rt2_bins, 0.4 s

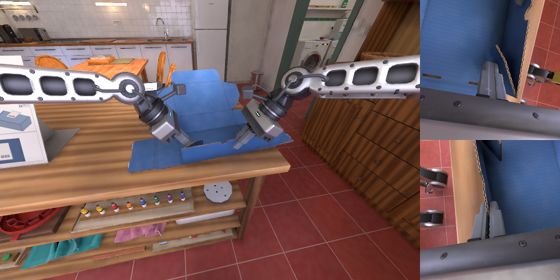R 468 -79 53, 0 57 -82, 95 26 18, 3. L 466 58 54, 12 -56 -82, -96 -26 4, 0. Base. Head 0 38. Camera 126 0 333, 79 0 -61, 0 -100 0

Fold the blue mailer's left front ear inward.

0 128 128 128 128 128 128 255 125 166 130 136 104 127 255 128 128 128 128 128
